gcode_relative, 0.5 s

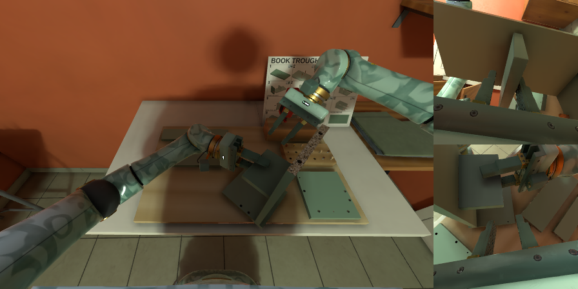R 471 -176 210, -35 52 -78, 61 76 23, 35. L 382 -122 186, -50 -87 2, 1 -3 -100, 34. Base. Head 0 50. Camera 149 0 555, 64 0 -77, 0 -100 0

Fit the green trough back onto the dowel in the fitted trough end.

T1 G91 G1 X27.3 Y33.0 Z109.3 A8.5 B-17.7 C5.9 S35.0
T2 G91 G1 X33.7 Y36.5 Z0.6 A4.0 B2.1 C17.2 S67.2
